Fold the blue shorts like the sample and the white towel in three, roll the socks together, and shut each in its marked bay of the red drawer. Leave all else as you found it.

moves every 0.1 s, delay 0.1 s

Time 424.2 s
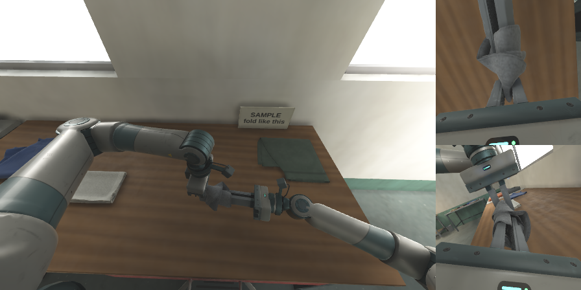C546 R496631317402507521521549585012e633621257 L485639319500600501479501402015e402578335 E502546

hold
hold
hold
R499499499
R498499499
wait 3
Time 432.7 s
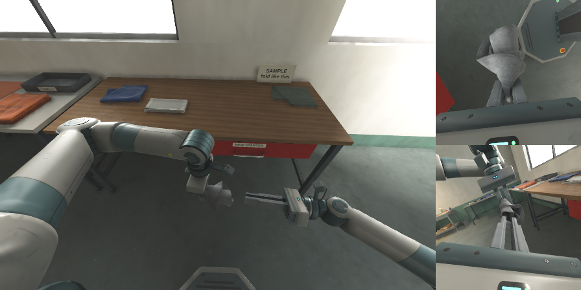C546 R520627312402507521521549585012e644612237 L484639319500600501479501402015e402578335 E502546

hold
hold
L490498503
L479495506
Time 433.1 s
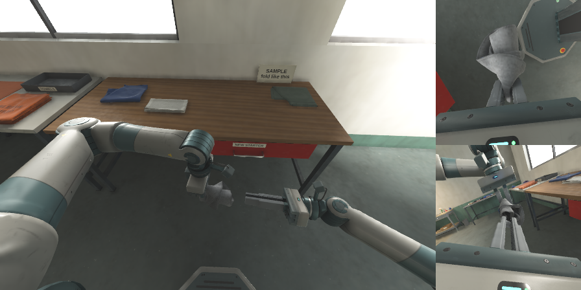C546 R520627312402507521521549585012e644612237 L483639320500600501479501402015e401578335 E502546

L463492511
L452490515
L444489518
L442489519
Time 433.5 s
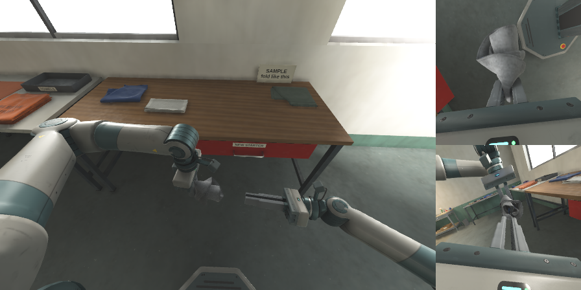C546 R520627312402507521521549585012e644612237 L468636325500600501479501402015e386574329 E502546

L441488519
L442488519
L442488519
L442488518e453481462
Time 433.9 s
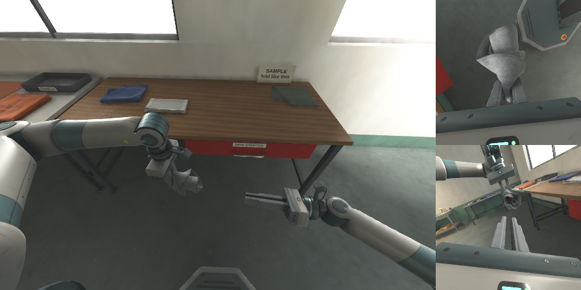C546 R520627312402507521521549585012e644612237 L449633332500600501479501402015e368569318 E502546

L441488518
L443489518
L451490516
L462492512
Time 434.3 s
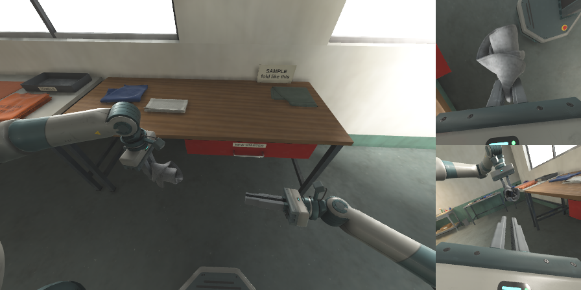C546 R520627312402507521521549585012e645612237 L433630338500600501479501402015e355564305 E502546

L477495507
L489497503
hold
hold
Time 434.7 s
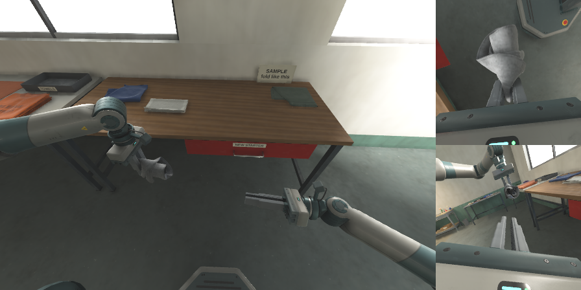C546 R520627312402507521521549585012e645612237 L427629340500600501479501402015e351563302 E502546

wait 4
L501499498
hold
hold
hold
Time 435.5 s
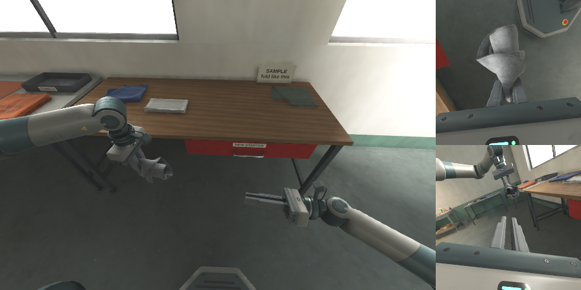C546 R520627312402507521521549585012e645612237 L427629340500600501479501402015e351563302 E502546

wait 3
R500500500501500499500
R500502501503501498500
R500504503505501497500
R500505505506501497500
R500507507508502496500
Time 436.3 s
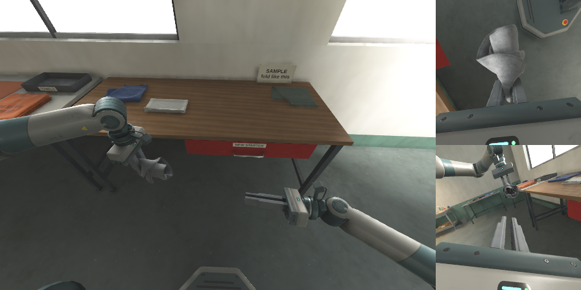C546 R520629313403509522523545586012e645612237 L427629340500600501479501402015e351563302 E502546

R501508509510502495500
R501509511512502494500
R501510512513502492500
R501511514515503491500
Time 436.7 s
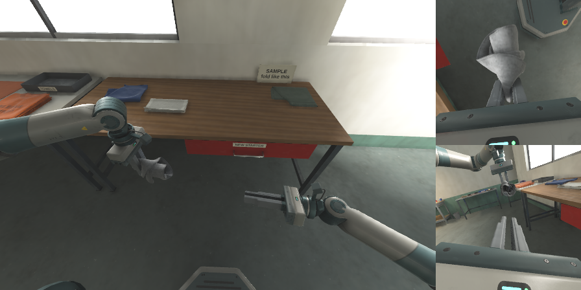C546 R521631316404511525527534590012e644613238 L427629340500600501479501402015e351563302 E502546

R502512516517503490500
R503513518518503490500
R503512520520503489500
R504512522522503488500
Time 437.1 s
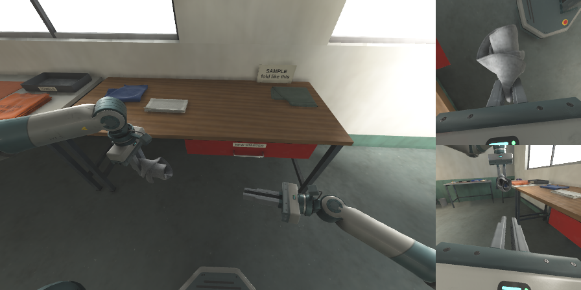C546 R521636321406517530533513594012e643614240 L427629340500600501479501402015e352563302 E502546

R504511524524503487500
R504510525525503486500
R504508527527503486500
R505506529529503485500
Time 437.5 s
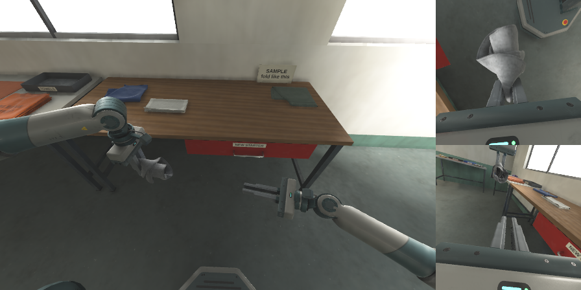C546 R523639330410522539535482592012e642615243 L427629340500600501479501402015e351563302 E502546

R506504530530503484500
R506501531532503483500
R505498530533502483500
R504496530535502482500e493506512
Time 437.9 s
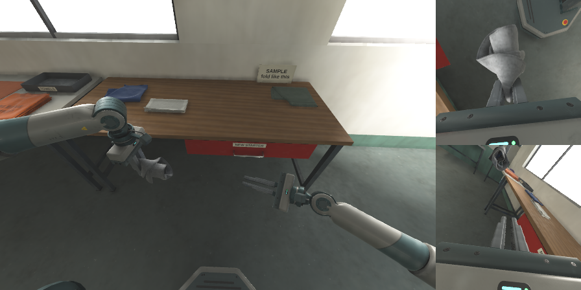C546 R524641340416522549531446578012e640616247 L427629340500600501479501402015e352563302 E502546

R503492530536501482500e493505513
R502489530538501481500e493504514
R501485528539501480500e493504514
R499483526540500480500e493504515
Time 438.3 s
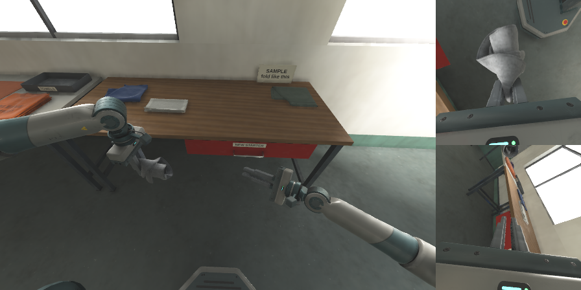C546 R525638351422516560514410542012e638618251 L427629340500600501479501402015e351563302 E502546

R497480523541500480500e492505515
R494477520543499479500
R491475516544499479500 L500499499
R489474512545498478500
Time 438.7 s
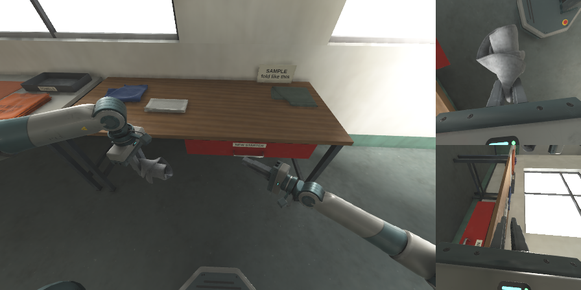C546 R524632358424507564493400502012e636619256 L427628340500600501479501402015e352563302 E502546

R486474508545497478500
R483474503546497478500e492502518
R480475499546496478500e490503518
R477478494547495478500e490503517
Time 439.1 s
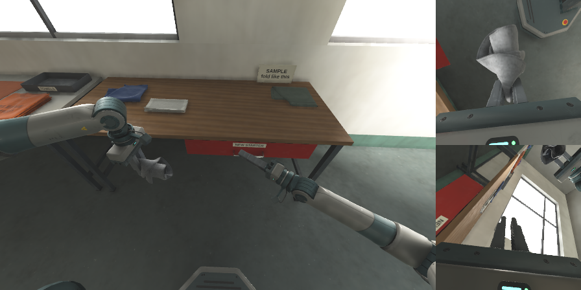C546 R520624361422494562469418452012e633619261 L427628340500600501479501402015e352563301 E502546

R475480489548494477500e490500519
R473485485548493477500e491499520
R472489481549492477500e491499520
R471495478549491478500
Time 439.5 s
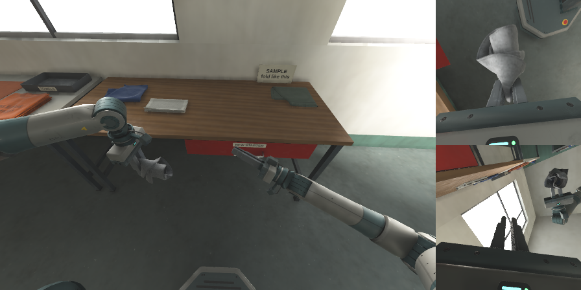C546 R510617357414484548457473414012e630620267 L427629340500600501479501402015e352563301 E502546

R471501476549491478500
R471506474548490478500e491497521
R473513474548489477500e490497521
R475519474548487477500e490496521
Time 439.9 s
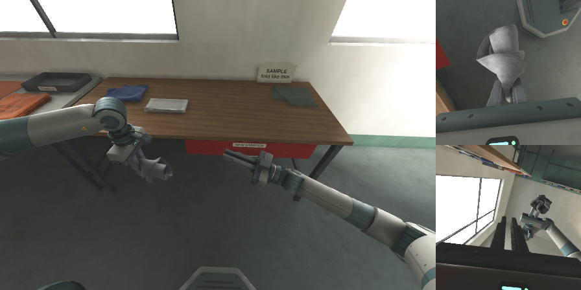C546 R501618351406485532465526410012e627619274 L427629340500600501479501402015e352563301 E502546

R478526475547486477500e490496521
R481532476547485477500e490495521
R485538479546485477500e491495520
R489542482545484477500e491494520
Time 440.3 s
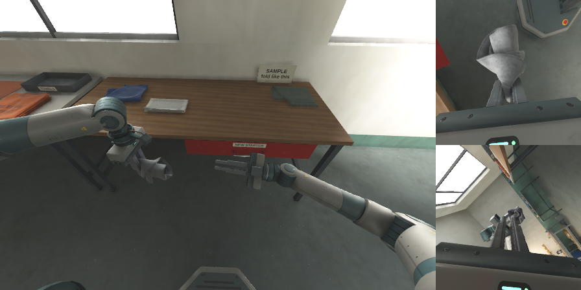C546 R493628342401503510496580440012e624618280 L427629340500600501479501402015e352563301 E502546

R494545487544483477500e490494520
R498548491542482477500e490493520
R503549497541482476500e490492520
R508551502540482476500e491492519
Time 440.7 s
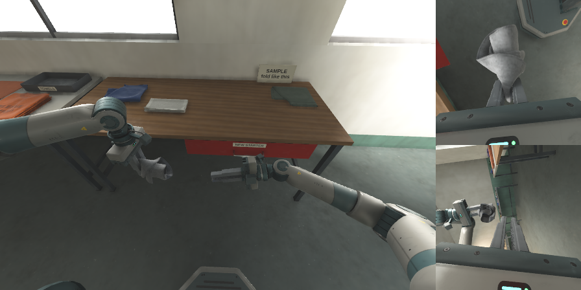C546 R491642339403524499524595481012e621616286 L427629340500600501479501402015e352563301 E502546

R513549507539482476500e491492519
R517549512537481476500e491492518
R521546517535481476500e491492518
R525543522533482475500e490492518
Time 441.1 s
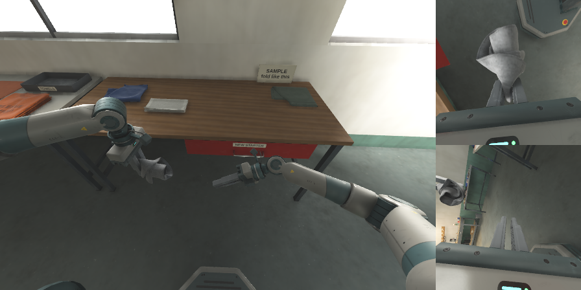C546 R496659341414551496548583530012e619614291 L427629340500600501479501402015e352563301 E502546

R528539527532482475500e491492517
R530535530531483475500e491492516
R532530533529483475500e491492515
R533525535527484476500e491492515
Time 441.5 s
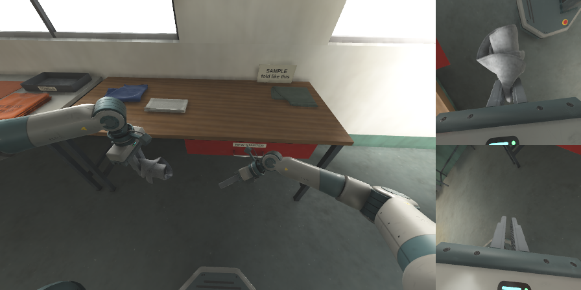C546 R505672350433574503557549566012e616611296 L427628340500600501479501402015e352562301 E502546

R534520537525484476500e491492514
R534515539524485476500e490493514
R534511539523486477500e491493513
R534506539521488477500e492493512
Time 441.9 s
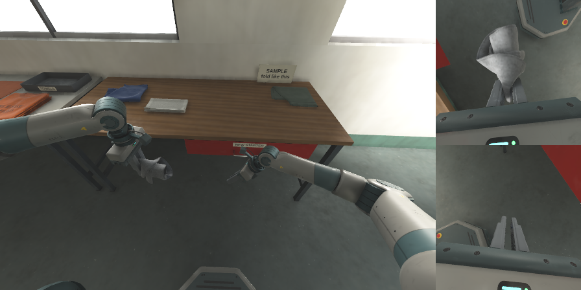C546 R516679362454587516552512585012e614609301 L427629340500600501479501402015e352563301 E502546

R533502539520489478500e492493511
R531498537518490479500e492493511
R529495536517490480500e493494510
R528492534516491481500e493494510
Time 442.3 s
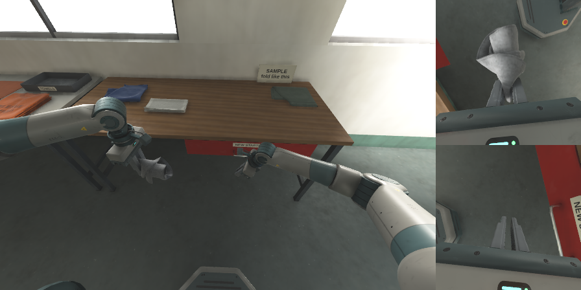C546 R527680375473591531539481590012e612606304 L427629340500600501479501402015e352563301 E502546

R526490532514492482500e494495508
R524489529513493483500
R521488526512494485500
R518488523511495486500
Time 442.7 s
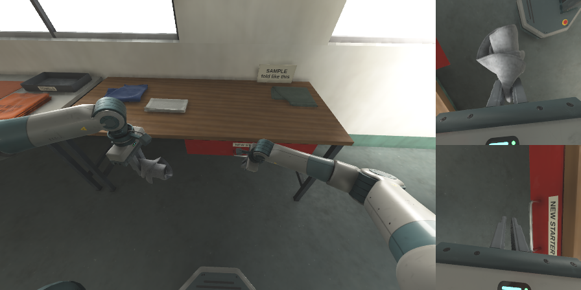C546 R536677387490589545522458588012e611604307 L427629339500600501479501402015e352562301 E502546

R517487522509496487500e494497506
R515488519508496489500
R513489516507497491500
R511491513506497492500
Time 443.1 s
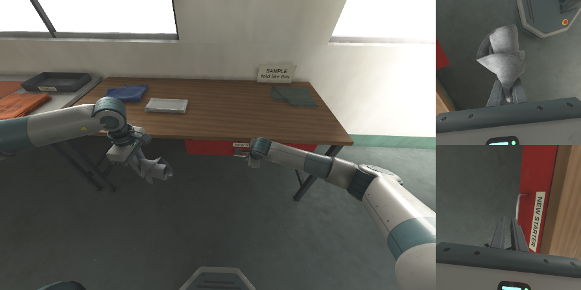C546 R541673394499585553512448584012e610603308 L427629339500600501479501402015e352562301 E502546

R509492510505498493500
R506493507
R504495504502499497500
hold
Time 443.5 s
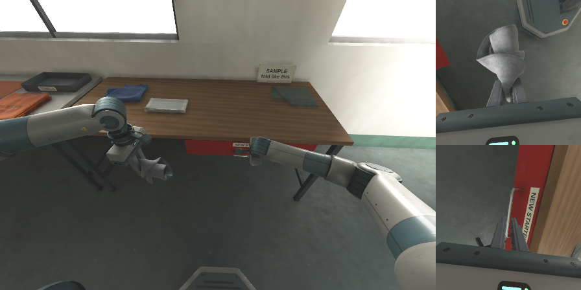C546 R543671397504583556507444582012e609602309 L427629339500600501479501402015e352563301 E502546

R502498500501500499500
hold
hold
hold
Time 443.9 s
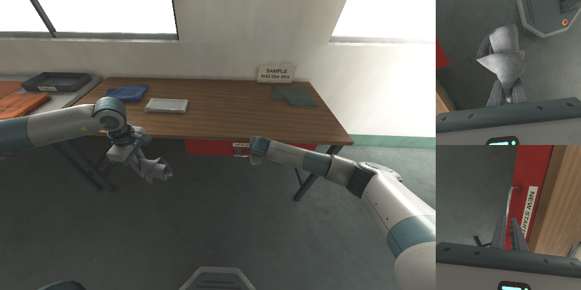C546 R544671397504582557506443582012e609602309 L427629339500600501479501402015e352563301 E502546

hold
hold
R501499499
R501499498
hold
hold
R501499499
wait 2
R502510506500500500518
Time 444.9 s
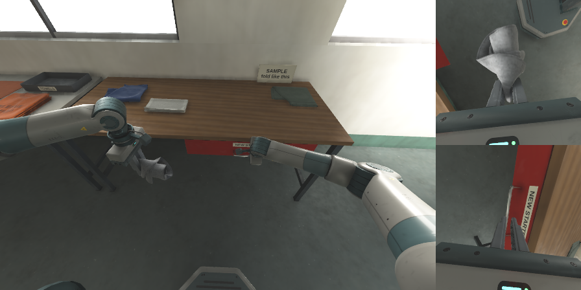C546 R544671397504582557506443582012e609602309 L427629339500600501479501402015e352563301 E502546

R502520512
R503529517
R502531519
R503532519
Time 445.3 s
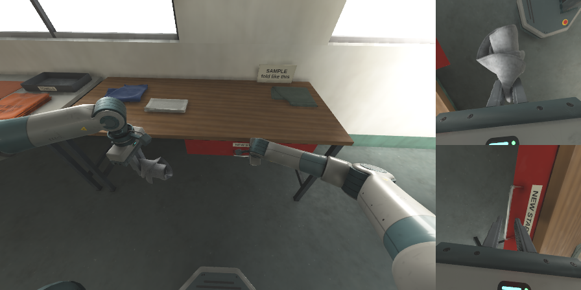C546 R545679402505582557506443582030e605605310 L427629339500600501479501402015e352562301 E502546

R503530518
R502521512
hold
hold
